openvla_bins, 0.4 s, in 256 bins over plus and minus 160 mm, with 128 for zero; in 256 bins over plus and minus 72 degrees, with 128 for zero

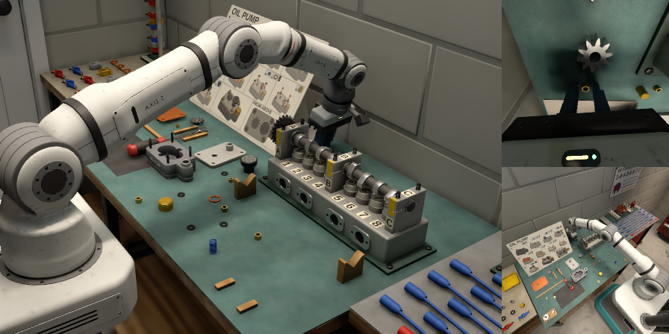R 173 -49 1525, -19 76 63, -73 32 -60, 23. Base. Camera 709, 1 -88 -48

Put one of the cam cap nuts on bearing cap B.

128 127 128 128 128 128 15 128 128 128
